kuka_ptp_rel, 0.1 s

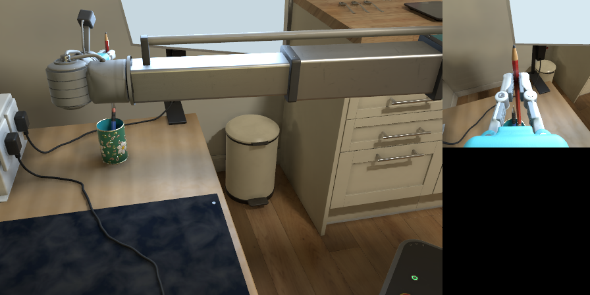R joints -40 247 247 -84 -101 -89, 888 458 1019, 48 -87 -11, -88 -48 0, 6. Torso joints 540. Camera 226 1038 1329, 46 -71 -54, -84 -55 0

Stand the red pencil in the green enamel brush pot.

GRIP(0.0)
SET_torso({t1 -9.5})
